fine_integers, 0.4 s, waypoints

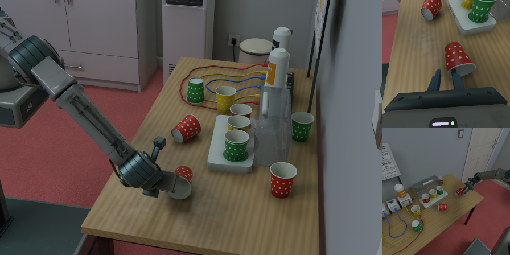R 630 -231 41, 13 67 -73, 99 -16 3, 26. Base. Camera 857 -1207 856, -13 84 -53, 99 17 2
63025,-23062,4107,-19426,-16668,-8008,2588,0,0,0

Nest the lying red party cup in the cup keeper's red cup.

63025,-23062,4107,-19344,-16748,-7965,0,0,-1,-1
